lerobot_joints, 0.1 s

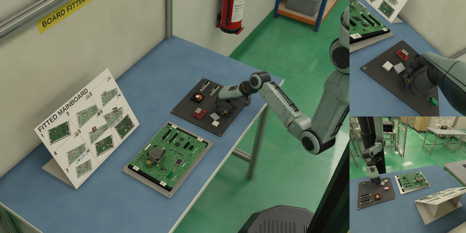R joints 49 -4 105 18 -69 -31, 435 -291 19, 0 0 -100, 94 -33 0, 10, tips 20 40 149, 31 69 150, 8 70 150, -13 48 80. Torso joints 766. Camera 454 1084 1387, 11 -69 -72, -99 -16 1
{"j1.pos": 49.0, "j2.pos": -3.6, "j3.pos": 105.3, "j4.pos": 18.4, "j5.pos": -69.3, "j6.pos": -31.2, "grip.pos": 9, "thumb_x.pos": 19.6, "thumb_y.pos": 40.3, "thumb_z.pos": 148.7, "index_x.pos": 31.0, "index_y.pos": 69.4, "index_z.pos": 149.8, "middle_x.pos": 7.7, "middle_y.pos": 69.5, "middle_z.pos": 150.2, "ring_x.pos": -13.5, "ring_y.pos": 48.4, "ring_z.pos": 79.6, "t1.pos": 766.3}

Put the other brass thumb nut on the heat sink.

{"j1.pos": 49.0, "j2.pos": -3.6, "j3.pos": 105.3, "j4.pos": 18.5, "j5.pos": -69.3, "j6.pos": -31.2, "grip.pos": 0, "thumb_x.pos": 20.5, "thumb_y.pos": 51.2, "thumb_z.pos": 146.1, "index_x.pos": 30.1, "index_y.pos": 61.8, "index_z.pos": 149.0, "middle_x.pos": 7.7, "middle_y.pos": 67.0, "middle_z.pos": 148.3, "ring_x.pos": -13.5, "ring_y.pos": 48.4, "ring_z.pos": 75.6, "t1.pos": 766.3}
